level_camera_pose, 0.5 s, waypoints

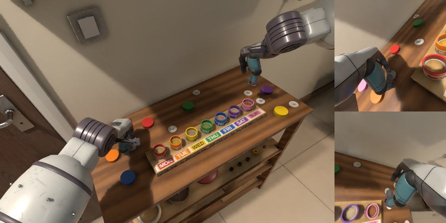R 255 489 609, 1 100 -1, -8 1 100, 20, tips 24 28 133, 26 82 135, 9 54 93. L -207 602 405, 0 100 0, 2 0 -100, 0, tips 24 -43 133, 27 -70 135, 8 -54 93. Camera 609, -8 73 68, 99 11 0
R564622402501600499492501600020t500500500i500500500m500500500 L448650351500600500502500400000t500500500i500500500m500500500

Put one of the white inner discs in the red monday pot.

R580626423500600500488500599011t501506499i501493499m500500497 L449647351500600500502500400000t500496498i500503498m500500493
